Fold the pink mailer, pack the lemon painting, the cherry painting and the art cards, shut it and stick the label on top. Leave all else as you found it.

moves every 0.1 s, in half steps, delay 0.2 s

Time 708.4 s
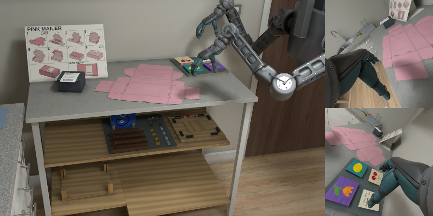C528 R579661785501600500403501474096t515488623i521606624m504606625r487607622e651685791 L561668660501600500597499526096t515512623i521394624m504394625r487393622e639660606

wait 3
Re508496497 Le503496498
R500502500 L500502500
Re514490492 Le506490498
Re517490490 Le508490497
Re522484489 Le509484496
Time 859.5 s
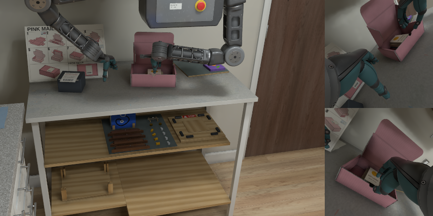C528 R500679694499595531495469595029t515525624i521569625m504569625r487570621e593646667 L443686686508598519463521410096t515512623i521395625m504394625r487394621e384576617

Lt558444487i504473485m500474493r499488496
Lt551418467i505465475m500466486r497477489
Lt512412453i504471476m501469484r496469480
Lt483435462i503486486m501478484r497476483
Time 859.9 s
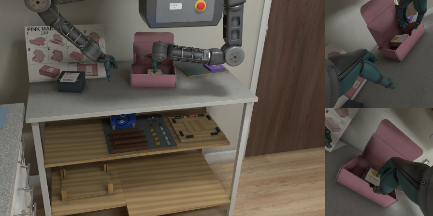C528 R500679694499595531495469595029t515525624i521569625m504569625r487570621e593646667 L443686686508598519463521410085t563476620i523377616m504376622r487386619e384576617

Li501494493r498489491
Lt490490494m500494494r499494494
Lt494497499i500500499
R494512502
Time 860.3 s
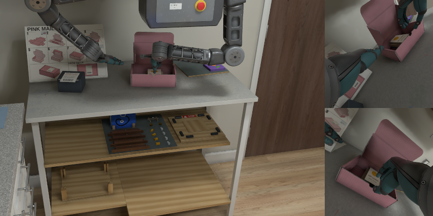C528 R500679694499595531495469595029t515525624i521569625m504569625r487570621e593646667 L443686686508598519463521410030t560398575i526359600m505348604r483359601e384576617

R486532505 Li500500499
R483546507 Lt499499499i501496495
R491546504
R498540504
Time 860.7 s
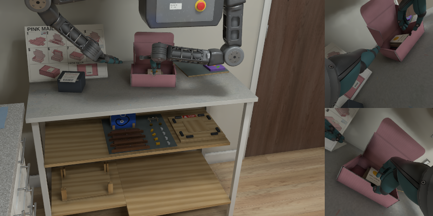C528 R498683694499595531495469595029t515525624i521569625m504569625r487570621e591646667 L443686686508598519463521410028t556397575i526362603m504346602r482355598e384576617

R501534502 Li500496495
R501522502
R500510500
hold
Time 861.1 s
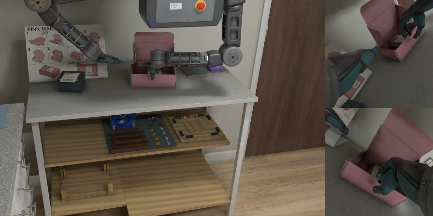C528 R498691695499595531495469595029t515525624i521569625m504569625r487570621e591646667 L443686686508598519463521410028t556396574i526360601m504346602r482355598e384576617

Rt500502500m500499500
Rt500505500i500496500m500495500r500496500
Rt500505500
Rt500505500i500496500m500495500r500496500
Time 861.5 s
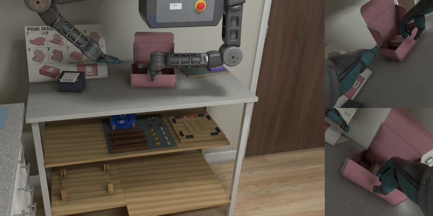C528 R498691695499595531495469595026t515526624i521568625m504567625r487569621e591646667 L443686686508598519463521410028t556396574i526359601m504346602r482355598e384576617

Rt500504500i500496500m500495500r500496500
Rt500504500i500496500m500495500r500496500
Rt500504500i500496500m500495500r500496500
Rt500505500i500496500m500495500r500496500
